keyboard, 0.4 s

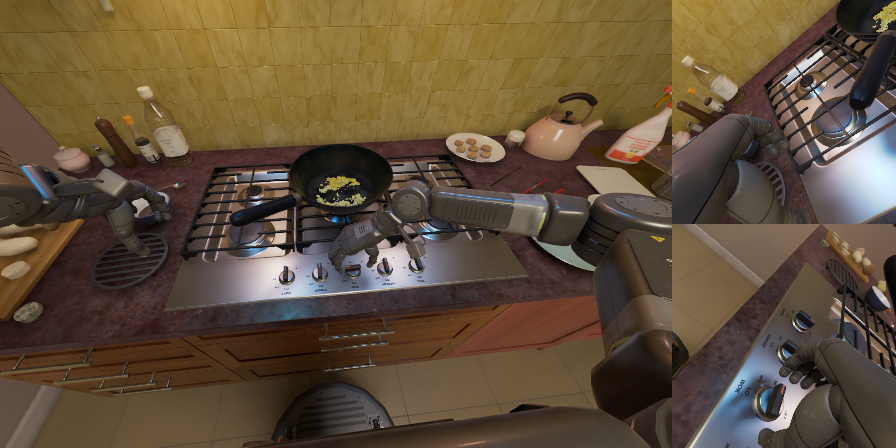R 47 516 324, 0 100 0, -99 0 -11, 60, tips 15 9 124, 21 84 125, 4 85 126, -13 85 122, -27 87 109. L -331 333 280, 0 100 0, 10 0 -99, 68, tips 15 -5 125, 24 -88 125, 7 -89 126, -10 -41 66, -22 -39 59. Base. Head -6 48. Camera 556, 0 75 67, 100 0 0

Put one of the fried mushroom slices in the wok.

R> d26 r30 s4 e7
